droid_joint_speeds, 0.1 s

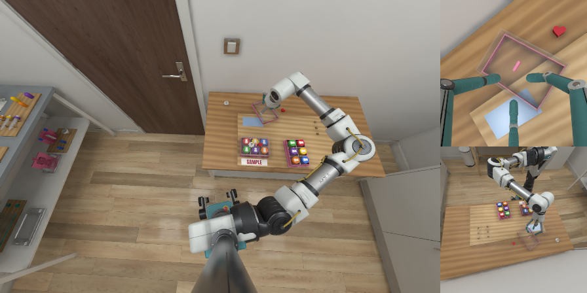R joints 131 65 -119 91 -92 76 15, 643 -422 106, 34 -13 -93, -93 -18 -32, 50, tips 0 -32 199, 27 15 200, -27 16 200. Torso joints 250. Base. Camera 146 -22 897, 35 -7 -93, -21 -98 0

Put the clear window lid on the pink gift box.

[-0.12, -0.17, 0.02, -0.43, 0.32, 0.14, -0.31, 0.78, 0.000, 0.055, 0.000, -0.051, -0.025, 0.000, 0.050, -0.031, 0.000, 0.000, 0.000, 0.000, 0.00]
